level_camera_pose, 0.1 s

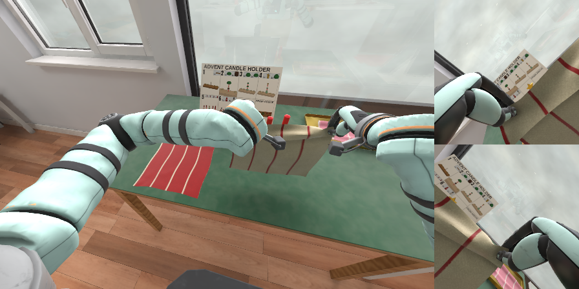R 287 291 318, 7 91 42, 16 -42 89, 0, tips 13 37 102, 14 48 105, 3 47 104. L 69 291 357, 8 91 42, -16 42 -89, 0, tips 12 -36 103, 16 -48 105, 4 -46 104. Base. Head 15 38. Camera 587, -3 72 69, 100 4 0
R572573330507591542516458589000t500500500i500500500m500500500 L517573339508591542484542411000t500500500i500500500m500500500 B500500500 E500500

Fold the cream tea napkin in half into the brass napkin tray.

Rt503520490i503484493m501495497 Lt503479489i500516492m500506497 E501500
